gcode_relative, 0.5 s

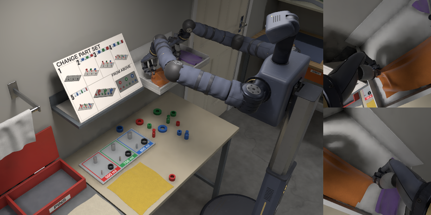R 660 -97 429, -24 1 -97, 97 -3 -24, 0, tips 15 43 124, 22 51 126, 3 47 125, -12 47 122, -28 49 109. L 666 115 428, -24 1 -97, -97 8 24, 0, tips 13 -43 125, 22 -52 126, 2 -52 126, -12 -47 122, -28 -49 109. Base. Camera -308 1377 1431, 46 -64 -62, -79 -61 4

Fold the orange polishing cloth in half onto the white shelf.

T1 G91 G1 X21.1 Y-0.5 Z-21.7 A0.4 B5.4 C0.0 S0.2
T2 G91 G1 X19.7 Y-1.0 Z-20.4 A0.1 B5.4 C0.0 S0.0
